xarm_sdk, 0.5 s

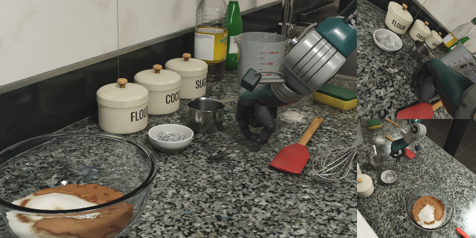R 426 -490 16, 1 -8 -100, 24 -97 8, 0, tips 18 38 106, 19 53 109, 7 44 66, -10 42 59, -21 41 53. Camera 747 263 391, -21 -90 -38, -98 22 2
arm.set_servo_cartesian([426.3, -489.8, 15.9, 175.1, 0.4, 14.0])
arm.set_gripper_position(0)
arm.move_thumb(17.7, 38.1, 105.6)
arm.move_index(18.8, 53.2, 108.8)
arm.move_middle(6.5, 44.3, 65.9)
arm.move_ring(-10.2, 41.8, 58.7)
arm.move_little(-21.5, 40.6, 53.1)

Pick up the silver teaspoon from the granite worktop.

arm.set_servo_cartesian([425.9, -489.8, -1.0, 175.1, 0.3, 13.9])
arm.move_thumb(18.2, 40.3, 105.1)
arm.move_index(19.5, 48.4, 105.7)
arm.move_middle(6.5, 44.4, 65.9)
arm.move_ring(-10.4, 42.1, 58.6)
arm.move_little(-21.1, 40.5, 53.1)
